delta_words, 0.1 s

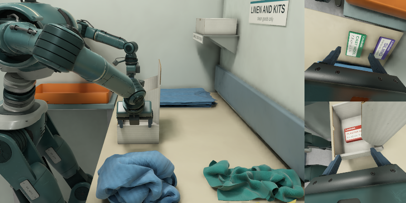R -58 373 979, -1 74 67, 100 -1 3, 90. L -109 377 1550, 1 100 0, -1 0 100, 84. Base. Camera 455, 0 28 96, 100 0 0

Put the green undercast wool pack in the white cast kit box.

R down 10 tipnear 1 open 1 L right 1 down 1 near 1 tipaway 0 B500500500
